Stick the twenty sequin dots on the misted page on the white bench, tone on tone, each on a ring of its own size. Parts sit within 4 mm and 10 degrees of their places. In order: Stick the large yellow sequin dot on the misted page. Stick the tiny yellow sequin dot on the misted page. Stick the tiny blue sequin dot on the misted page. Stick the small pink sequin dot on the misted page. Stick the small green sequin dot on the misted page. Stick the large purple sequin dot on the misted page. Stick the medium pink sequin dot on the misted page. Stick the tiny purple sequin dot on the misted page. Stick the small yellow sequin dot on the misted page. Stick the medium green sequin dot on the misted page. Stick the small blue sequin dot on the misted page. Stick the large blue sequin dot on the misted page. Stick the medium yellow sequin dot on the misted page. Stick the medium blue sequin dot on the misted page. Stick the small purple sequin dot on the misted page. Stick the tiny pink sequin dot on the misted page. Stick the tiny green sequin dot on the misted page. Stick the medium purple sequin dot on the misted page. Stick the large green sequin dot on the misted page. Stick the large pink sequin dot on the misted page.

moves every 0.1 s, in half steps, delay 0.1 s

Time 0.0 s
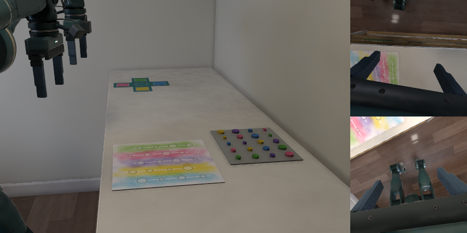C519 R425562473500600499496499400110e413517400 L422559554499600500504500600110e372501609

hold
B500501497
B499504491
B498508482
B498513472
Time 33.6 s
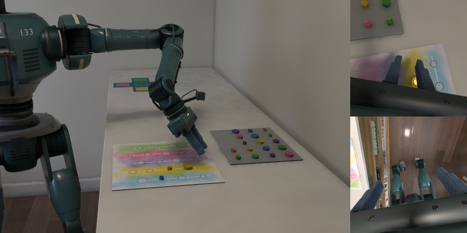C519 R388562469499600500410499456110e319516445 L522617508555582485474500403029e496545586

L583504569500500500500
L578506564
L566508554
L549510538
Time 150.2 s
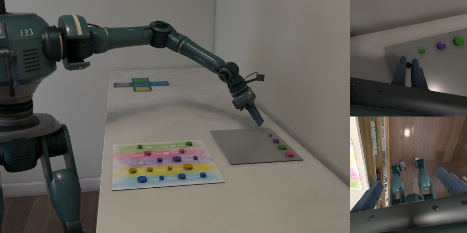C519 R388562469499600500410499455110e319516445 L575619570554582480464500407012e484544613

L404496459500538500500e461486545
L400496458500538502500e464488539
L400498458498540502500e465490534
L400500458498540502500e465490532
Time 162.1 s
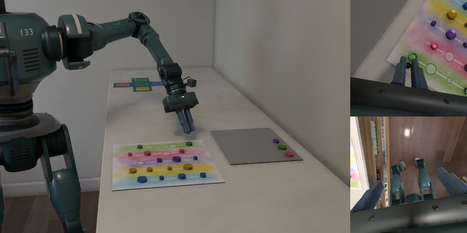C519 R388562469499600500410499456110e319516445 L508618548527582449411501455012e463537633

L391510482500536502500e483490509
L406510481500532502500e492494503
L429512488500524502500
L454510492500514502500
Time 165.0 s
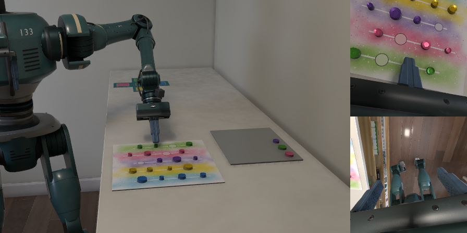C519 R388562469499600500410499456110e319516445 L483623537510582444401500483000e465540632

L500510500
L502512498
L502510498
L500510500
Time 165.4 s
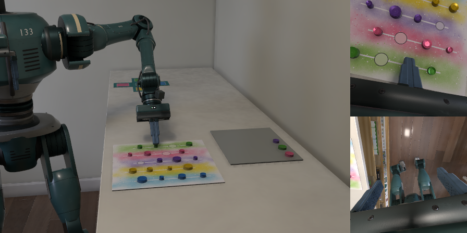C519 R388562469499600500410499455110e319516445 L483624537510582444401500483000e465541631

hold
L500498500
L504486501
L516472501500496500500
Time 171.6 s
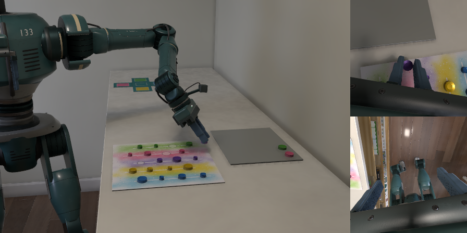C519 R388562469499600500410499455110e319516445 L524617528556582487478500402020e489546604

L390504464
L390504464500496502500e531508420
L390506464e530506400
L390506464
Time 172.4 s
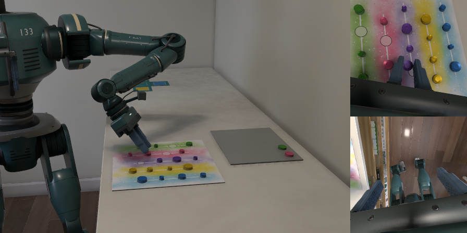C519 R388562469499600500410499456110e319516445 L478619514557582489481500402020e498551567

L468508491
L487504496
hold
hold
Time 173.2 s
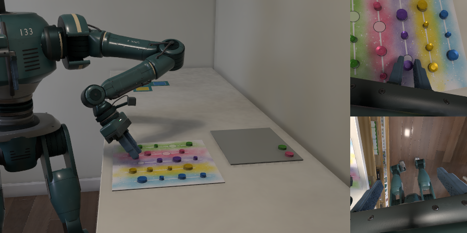C519 R388562469499600500410499456110e319516445 L473623510557582490482500402020e497554560

L506516499e502498502
L502514500500500500510
L500508498500500500508
L500504500
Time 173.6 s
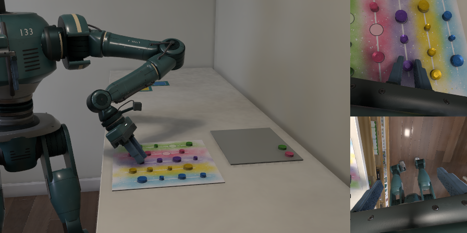C519 R388562469499600500410499456110e319516445 L475626509557582490482500402026e497554561

hold
L500498500
L500488500
L498478500
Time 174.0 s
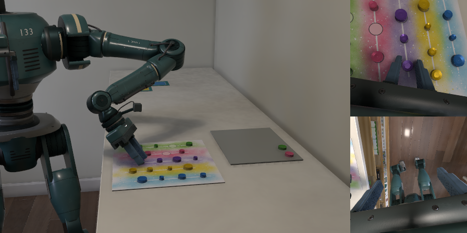C519 R388562469499600500410499456110e319516445 L475626509557582490482500402028e497554561

L498484500
L500494500
hold
L500500500500500500472
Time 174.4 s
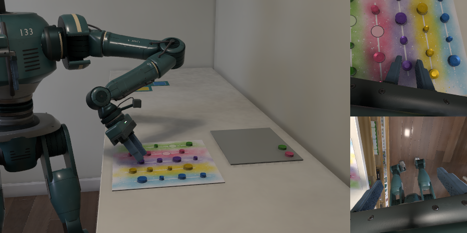C519 R388562469499600500410499456110e319516445 L475623509556582490482500402028e497553562

hold
L500500500
hold
hold
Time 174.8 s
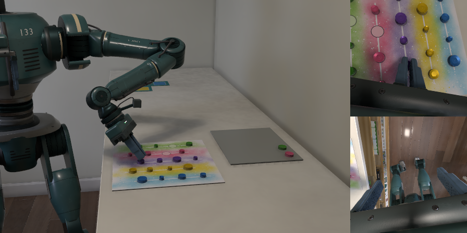C519 R388562469499600500410499456110e319516445 L475623509556582490482500402006e497553562

hold
L500502500
L500506500
L500510500
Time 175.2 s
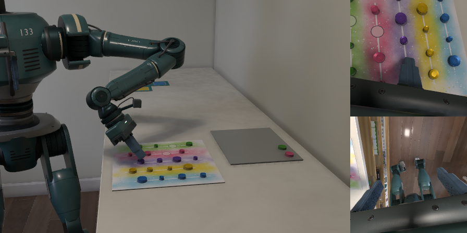C519 R388562469499600500410499455110e319516445 L475624509556582490482500402000e497553562

L500510500
L500510500
L500510500
L500504500
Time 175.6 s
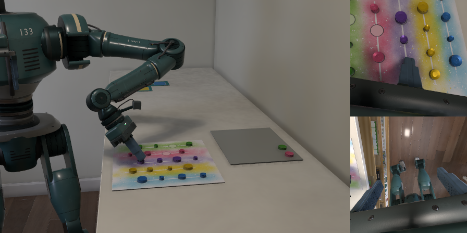C519 R388562469499600500410499455110e319516445 L475625509557582490482500402000e497554562

L500492500
L509478503
L521468505
L542474511500500500539
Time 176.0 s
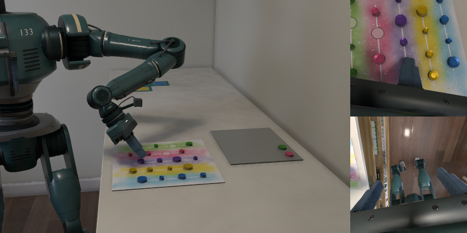C519 R388562469499600500410499456110e319516445 L476623509557582490482500402000e497553563

L565484515
L586490520500502500500
L597492522
L604494525500502500500
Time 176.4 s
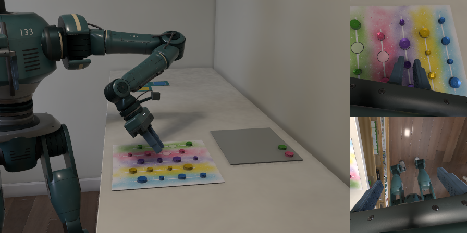C519 R388562469499600500410499456110e319516445 L491619513556582489481500402024e497550577

L606496525500502500500
L605496523
L606496525500502500500
L604498525500504500500
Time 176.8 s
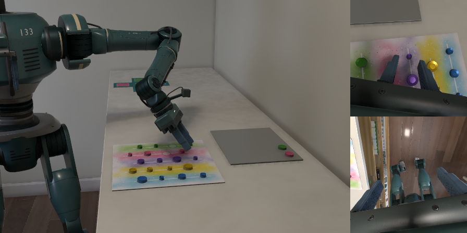C519 R388562469499600500410499456110e319516445 L513618518556582489480500402039e494547592

L604500525
L604500525
L603498523498502500500
L603500523
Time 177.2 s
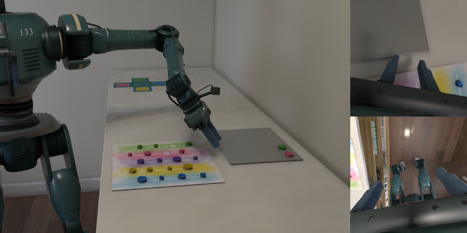C519 R388562469499600500410499456110e319516445 L535618522556582488478500402039e492547598

L604502525500502500500
L603502523
L603502523500502498500
L603504523500504498500
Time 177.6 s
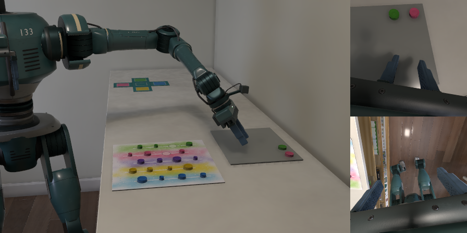C519 R388562469499600500410499456110e319516445 L558618527555582487477500403039e493547597

Re500500500 L603506523e515498455
L597508520500502500500
L590504517500502500500
L570508517
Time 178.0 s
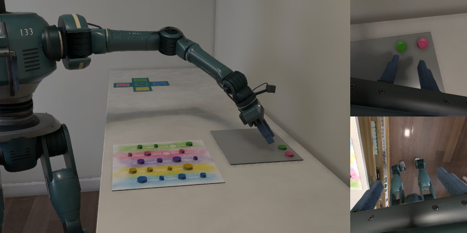C519 R388562469499600500410499456110e319516445 L579619532555582486475500403039e496547588

L550506510
L527506504
L510504500
hold
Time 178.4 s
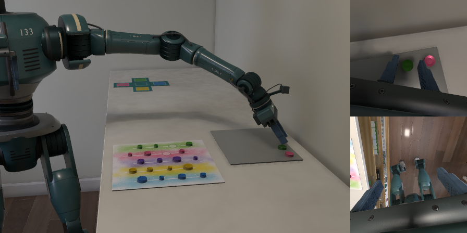C519 R388562469499600500410499456110e319516445 L589621534555582486475500403039e497550578

hold
L499514496
L499524496
L499526496
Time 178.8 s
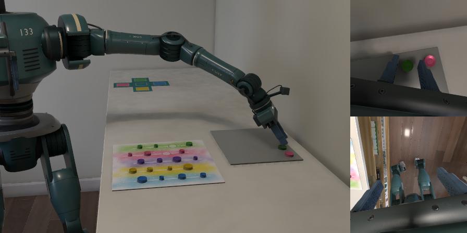C519 R388562469499600500410499456110e319516445 L589622534555582486475500403039e497550577

L500518498
L500510500
hold
hold
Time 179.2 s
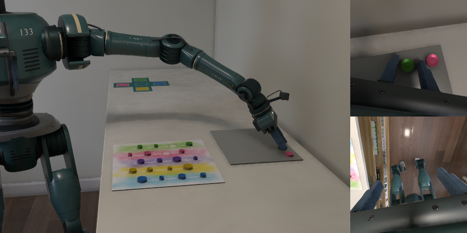C519 R388562469499600500410499456110e319516445 L589626533555582486475500403039e497552575

L500500500500500500495
hold
hold
hold
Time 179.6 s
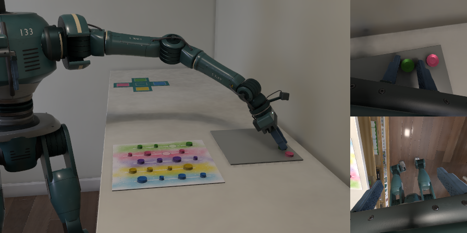C519 R388562469499600500410499456110e319516445 L589626533555582486475500403034e497552575

L500500500500500500486
hold
hold
hold
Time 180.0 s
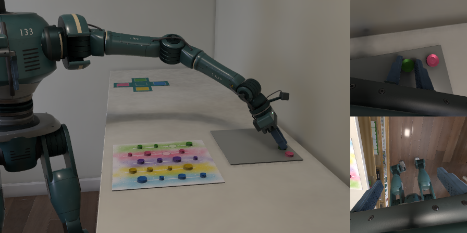C519 R388562469499600500410499456110e319516445 L589626533555582486475500403026e497552575

hold
L500492500
L498482500
L484470501500498500500
L466468502500496500500
L444476503500492500500
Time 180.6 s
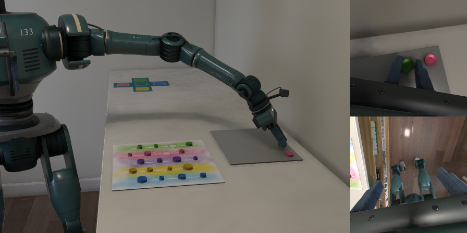C519 R388562469499600500410499456110e319516445 L587622533555582486475500403026e497550578

L422488505500488500500
L404494506500484500500
L393494506500482500500
L390496506500482500500
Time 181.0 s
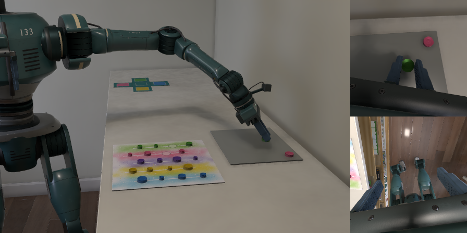C519 R388562469499600500410499456110e319516445 L572618535557582490483500401026e494547593

L390500506500484500500
L390502506500484502500
L390504506500482502500
L390504506500482502500
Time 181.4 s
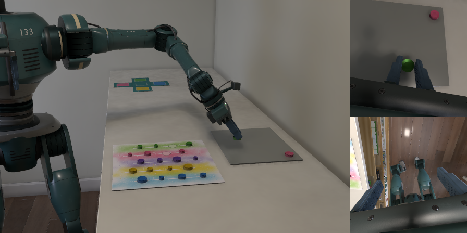C519 R388562469499600500410499456110e319516445 L552618536558581496494500400026e490546603

L388504507500482502500
L388506509500482502500
L388508507502482502500
L388510507502482502500
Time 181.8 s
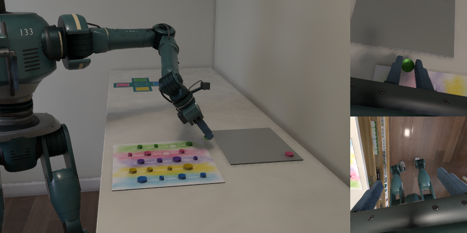C519 R388562469499600500410499456110e319516445 L525618538558582504508499400026e488546606

L390510506502482502500
L398512507502484502500
L410514505500486502500
L432514505500490502500
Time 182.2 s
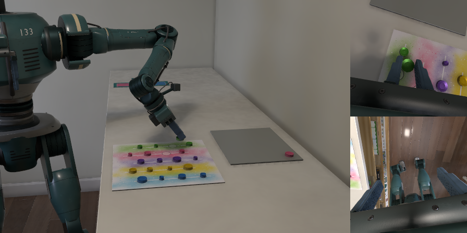C519 R388562469499600500410499456110e319516445 L503619539557582511520499402026e491547600

L456512503502494502500
L478508502
hold
hold
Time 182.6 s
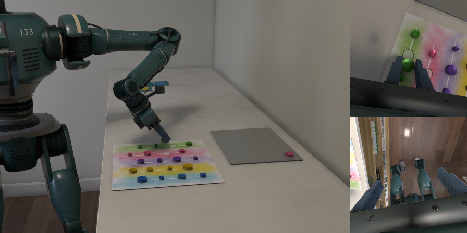C519 R388562469499600500410499455110e319516445 L493621540556582514525499403026e493548595

hold
L521508507
L540516511
L536518510
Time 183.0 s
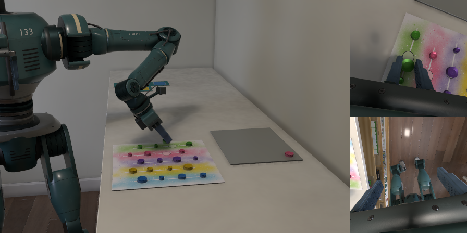C519 R388562469499600500410499456110e319516445 L495622541556582515525500403026e493548595

L519516505
L506516501
L500516500500500500510
L500510500500500500508
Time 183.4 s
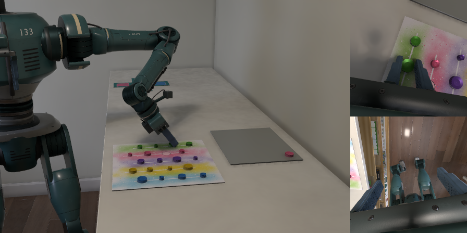C519 R388562469499600500410499456110e319516445 L499626542556582515525500403026e492548597

hold
hold
L502500500
L502488500
L502478500500500500466
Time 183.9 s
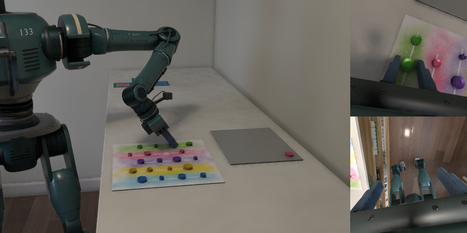C519 R388562469499600500410499456110e319516445 L499627542555582515525500403034e493548597

L500482500
L498494500
hold
hold
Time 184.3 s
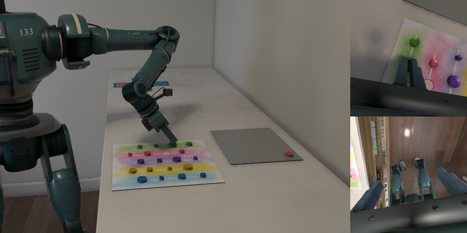C519 R388562469499600500410499456110e319516445 L499624542555582515525500403003e492548598

hold
hold
L500504500
L500508500
L500510500
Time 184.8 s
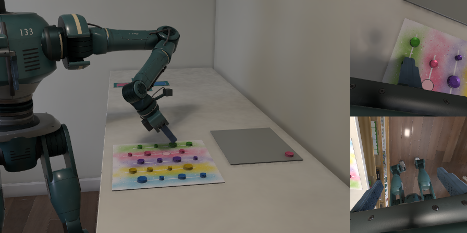C519 R388562469499600500410499456110e319516445 L499624542555582515525500403000e492548598

L500510500
L500512500
hold
L500500500
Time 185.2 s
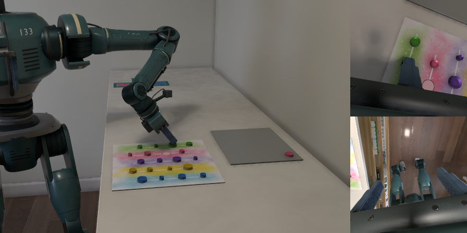C519 R388562469499600500410499455110e319516445 L499625542556581515526500403000e492548597

L502486500
L514474498498502500500
L532468495498504500539
L555476489500508500500
